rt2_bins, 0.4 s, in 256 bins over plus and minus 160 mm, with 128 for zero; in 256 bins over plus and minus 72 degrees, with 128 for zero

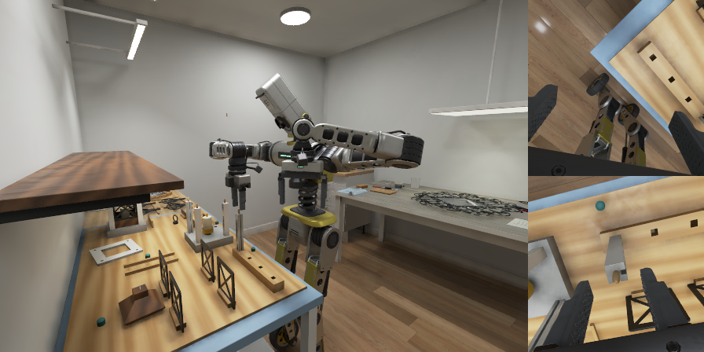R 392 67 224, -1 0 -100, -1 100 0, 48. L 327 351 291, 0 0 -100, 56 -83 0, 110. Base. Camera 790 860 486, -54 -83 -17, -84 55 -1

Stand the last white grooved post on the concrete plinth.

0 128 128 119 128 127 128 144 128 128 128 128 128 128 0 128 128 128
